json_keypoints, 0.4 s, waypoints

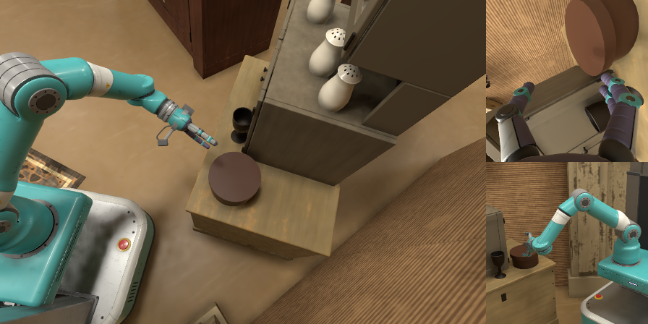R 361 -406 158, -31 -89 -34, 38 21 -90, 91, tips 0 -53 122, 10 52 123, -10 53 123. Camera 35 -471 823, 40 -5 -92, 16 -98 12
{"arm": {"points": [397.5, -299.7, 199.3, 339.6, -418.1, 208.0, 381.9, -394.4, 108.5], "thumb": [0.0, -52.7, 122.1], "index": [9.7, 52.0, 123.1], "middle": [-9.7, 52.7, 123.0]}}

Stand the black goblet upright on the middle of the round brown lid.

{"arm": {"points": [425.1, -335.1, 246.3, 359.2, -441.6, 204.1, 439.5, -406.7, 136.2], "thumb": [0.0, -53.1, 122.1], "middle": [-9.7, 52.6, 123.1]}}
